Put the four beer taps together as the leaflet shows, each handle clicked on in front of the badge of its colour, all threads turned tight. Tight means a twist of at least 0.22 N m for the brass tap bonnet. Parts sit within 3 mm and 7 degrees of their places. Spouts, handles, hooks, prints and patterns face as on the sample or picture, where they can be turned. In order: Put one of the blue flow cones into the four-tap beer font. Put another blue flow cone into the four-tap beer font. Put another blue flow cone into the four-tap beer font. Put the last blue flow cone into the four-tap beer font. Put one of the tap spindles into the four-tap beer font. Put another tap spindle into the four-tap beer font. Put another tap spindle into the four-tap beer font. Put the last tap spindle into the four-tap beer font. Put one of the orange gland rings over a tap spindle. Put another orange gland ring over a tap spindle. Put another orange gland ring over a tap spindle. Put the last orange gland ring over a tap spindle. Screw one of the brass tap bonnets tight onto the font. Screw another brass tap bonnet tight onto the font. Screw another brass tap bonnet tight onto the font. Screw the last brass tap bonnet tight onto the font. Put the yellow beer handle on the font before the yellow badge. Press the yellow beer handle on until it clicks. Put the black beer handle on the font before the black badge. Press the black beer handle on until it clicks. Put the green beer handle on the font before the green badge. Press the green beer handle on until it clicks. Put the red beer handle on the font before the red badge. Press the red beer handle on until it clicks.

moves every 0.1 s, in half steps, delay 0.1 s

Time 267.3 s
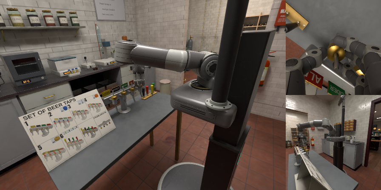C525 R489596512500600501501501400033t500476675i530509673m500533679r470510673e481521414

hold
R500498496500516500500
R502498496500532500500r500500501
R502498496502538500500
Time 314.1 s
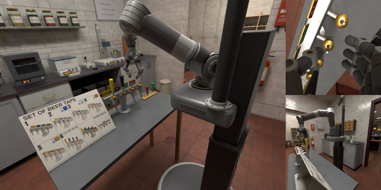C525 R482573501500600500597500474042t500466675i530532678m500532678r470532678e494488405

R553532585
R549532587
R545532589e497530586
R543534591502500498500
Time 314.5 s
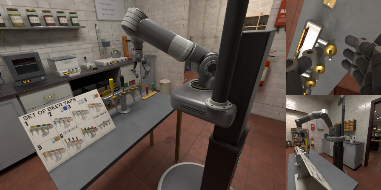C525 R494581520501600499597499474042t500466675i530532678m500532678r470532678e493491424

R541536591
R539536591
R537536590502500500500
R537538590
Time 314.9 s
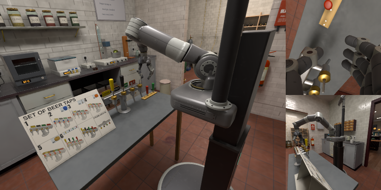C525 R503589541502600499597497474042t500466675i530532678m500532678r470531678e495499445

R535540590502500498500
R535542590e529556584
R535544590
R533546586
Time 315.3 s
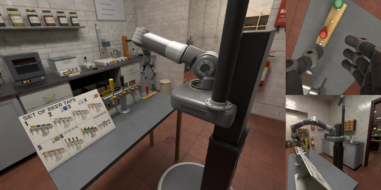C525 R511597561504600499597496474042t500466675i530532678m500532678r470531678e501510465

R531544578502500500500
R526542568
R517534547
R508524529
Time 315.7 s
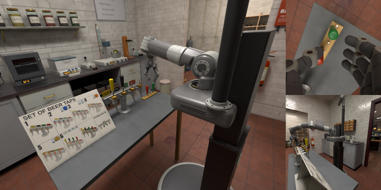C525 R519607578504600498596495474042t500466675i530532678m500532678r470531678e513521482

R501512512
hold
hold
hold
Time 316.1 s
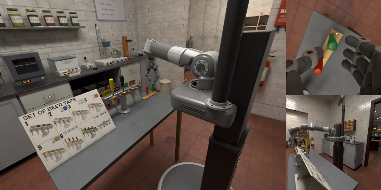C525 R520611582504600499597496474042t500466675i530532678m500532678r470531678e516525486

R498518500
R498538500
R500544500
R500536500
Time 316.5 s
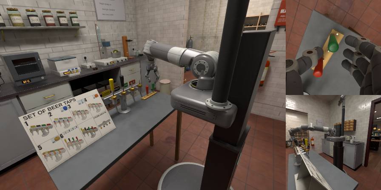C525 R520615582504600499597496474042t500466675i530532678m500532678r470531678e515527486

R500528500
R500522500
R500512500
hold
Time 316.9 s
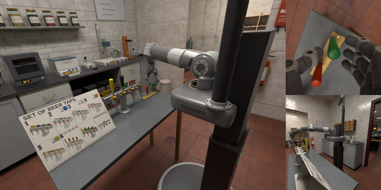C525 R520622582504600499597496474042t500466675i530532678m500532678r470531678e515530486

hold
Rt500503500i500496500m500496500r500496500
Rt500511500i500488500m500488500r500488500
Ri500488500r500488500
Rt500511501i500490500m500490500r500495500
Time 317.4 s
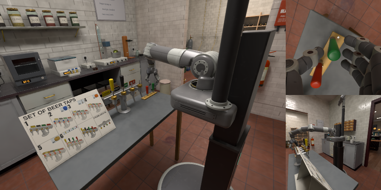C525 R520622582504600499597496474036t500469675i530528678m500528678r470528678e515531486

Rt500504501m500499500r500495500
Rt500500499i500500499m500498499r500499499
Rt500502498i500500499m500496498r500498499
Rt500505497i500499499m500494498r500498499
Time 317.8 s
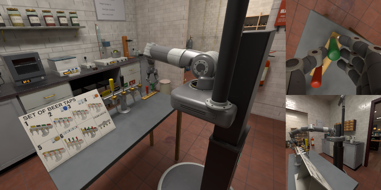C525 R520622582504600499597496474025t500476676i530519678m500524679r470520678e515530486

R500498500
R500484500t500506498i500498499m500494498r500497499
R498466496i500498500e492488494
R495440488
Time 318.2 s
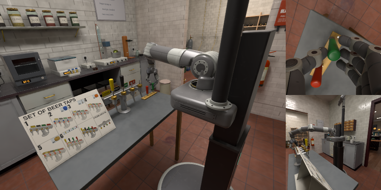C525 R520621582504600499596496474024t500476675i530518677m500523678r470518677e515530486

R489418475m500493498
R481410457
R473414442
R464424430
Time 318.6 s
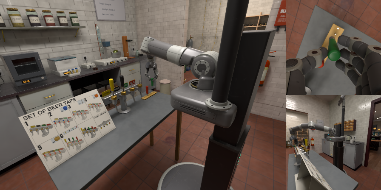C525 R517605577503600500597497474024t500477675i530517677m500523678r470517677e510519479

R461432421
R457440417e461452421
R453444417e465460422
R447448419
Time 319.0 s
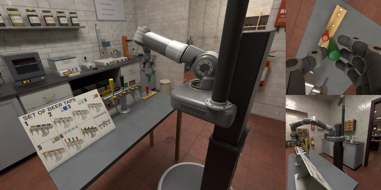C525 R509590560503600500597497474024t500477675i530517677m500523678r470517677e501506462

R445446421
R443444422
R441444422
R443448420
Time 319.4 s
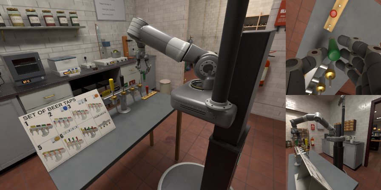C525 R497577543503600500596497474023t500477675i530517677m500523678r470517677e496496444

R447450419e492476427
R449454413
R453458409
R460462403
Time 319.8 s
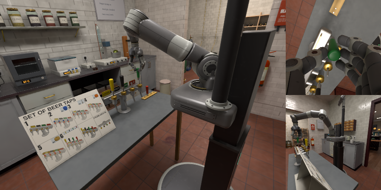C525 R485567524503600500597497474023t500477675i530517677m500523678r470517677e494490427

R464468404
R470474406
R475482416
R482494439
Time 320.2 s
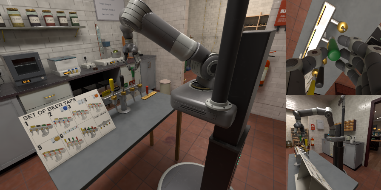C525 R477559503503600500597497474023t500477675i530517677m500523678r470517677e497484407

R488504461
R495506484
R500502496
R500500500498500500500
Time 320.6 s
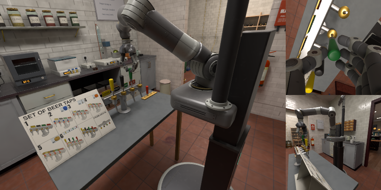C525 R474559494504600500596496474023t500477675i530517677m500523678r470517677e498484399

hold
hold
R500500500498500496500
R498502500498500494500
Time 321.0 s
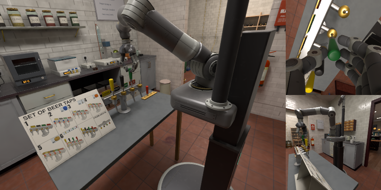C525 R474559494504600499596496474023t500477675i530517677m500523678r470517677e498484400

R498510500
R500516500
R500516500
R500514500
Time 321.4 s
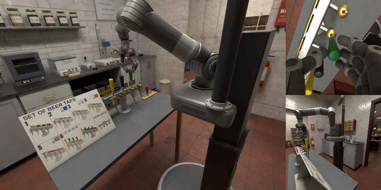C525 R474561494507600498596493474023t500477675i530517677m500523678r470517677e497485400

R500508500
hold
hold
hold
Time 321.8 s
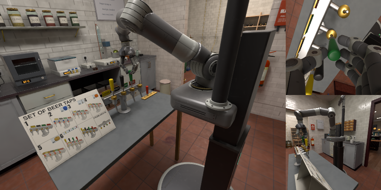C525 R474563494507600498596493474023t500477675i530517677m500523678r470517677e496486400

R500506500t500503499m500494498
R500514500t500501500m500498500
R500520500t500499500i500501500m500501500r500501500e488516497
R502526500t500498500i500503500m500502500r500503500
R502548498502500504500t500496500i500504500m500503500r500504500
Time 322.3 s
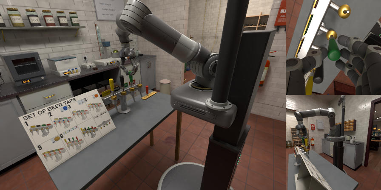C525 R474566494507600498596493474025t500476675i530517677m500524679r470517677e495488400

R504572498503500510500t500495500i500505500m500504500r500505500
R504582500503500510500t500490501i500513501m500509500r500513501
R502578500502500506500m500507499r500513501
R502564500i500510500r500510501
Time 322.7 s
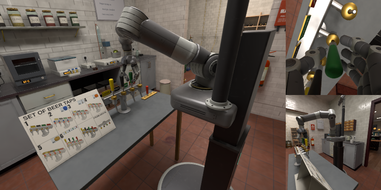C525 R474580494501600500597499474035t500471675i530523677m500529679r470523677e491494398

R500546500i500505500m500502500
R500530500
R500520500r500501500
R500516500
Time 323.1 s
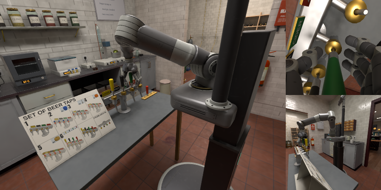C525 R474591494501600500597499474045t500465676i530533678m500534678r470532678e489499399

R502518498
R500526498
R500530498500500500500
R500530498
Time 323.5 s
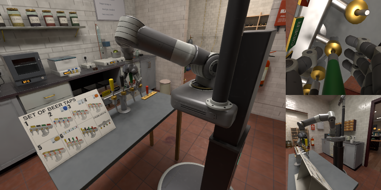C525 R474593494500600500597500474046t500465676i530533678m500534678r470533678e488500399

hold
hold
R500504498t500502499m500499499
R502474498t500505499i500498500m500497499r500498500
R506436504t500502500i500499500m500499500r500500501e516468495
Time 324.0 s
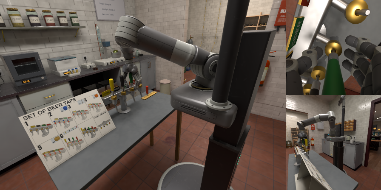C525 R474592494501600500597499474044t500466676i530533678m500533678r470533678e488500399

R511406509t500504499i500498500m500498500r500499500e524454501
R525406526t500498500i500499500m500499500e525450518
R536424542m500499500r500499500
R548468561
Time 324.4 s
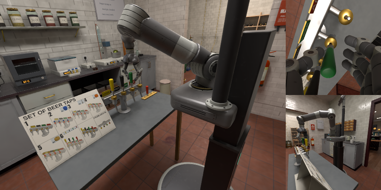C525 R478573498500600501597500474040t500468675i530531678m500532678r470532678e493491400

R554510573
R551536579
R545546579
R537548580500500498500
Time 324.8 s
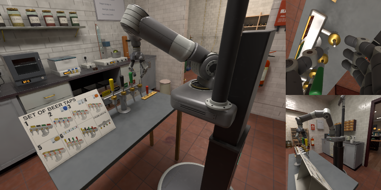C525 R489576514500600500597500474042t500466675i530531678m500531678r470532678e494489414

R531548584
R527550588
R525550588502500498500e497550584
R521552585e501556582
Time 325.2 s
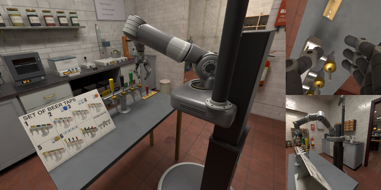C525 R496587533502600499597498474042t500466675i530531678m500531678r470532678e493496434

R517556583e507554581
R519558581502500498500
R519560579
R516558571
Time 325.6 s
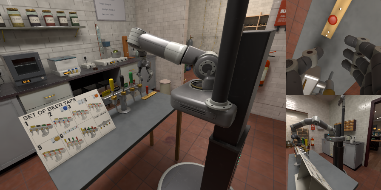C525 R501599551504600499597496474042t500466675i530531678m500531678r470532678e494508453

R512552559502500500500
R508540539
R503530522
R500514508
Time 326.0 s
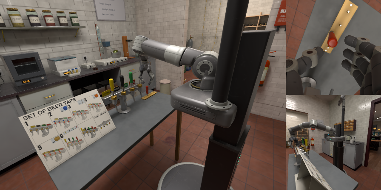C525 R504610562504600499596496474042t500466675i530531678m500531678r470532678e499518466

R500504502
hold
hold
R498520500
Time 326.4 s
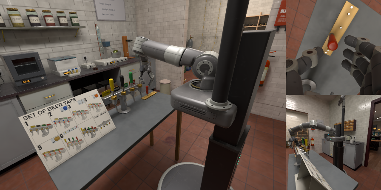C525 R504611563504600499597496474042t500466675i530531678m500531678r470532678e499520467

R496538498
R498544500
R500538500
R502530500
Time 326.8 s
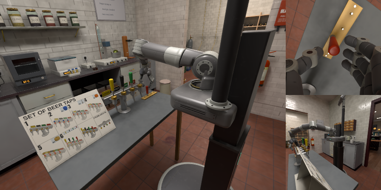C525 R503619563504600499597496474042t500466675i530531678m500531678r470532678e499523468

R500520500
R500512500
hold
hold
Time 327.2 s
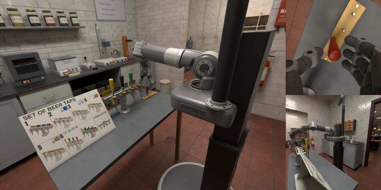C525 R503622563504600499597496474042t500466675i530531678m500531678r470532678e499526469

hold
Rt500507500i500492500m500492500r500491500
Rt500511500i500489500m500489500r500488500
Ri500489500m500489500r500488500
Rt500509500i500496500m500495500r500494499
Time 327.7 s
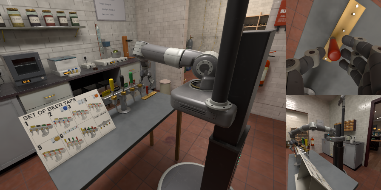C525 R503622563504600499597496474028t500473675i530524678m500524678r470523678e499526469

Rt500499500m500499500r500499500
Rt500501500m500498499r500500499
Rt500503498i500499499m500495498r500499499
Rt500507498i500497499r500497499
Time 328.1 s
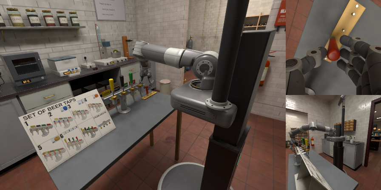C525 R503622563504600499597496474025t500474676i530521678m500523678r470520678e499526469

R500492498
R500478498m500495499e498494498
R498452494i500498500m500493499r500498500e497478490
R495424486m500492498e495456480
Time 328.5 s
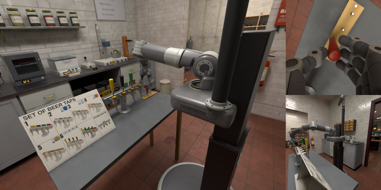C525 R504619563504600499597496474024t500477675i530519677m500524678r470517677e499525468

R490408471500498500500e492442467
R487406457498496500500t500505499i500499500r500499500e489438451
R479410445498492500500i500499500
R474414436498492498500m500491498r500499500
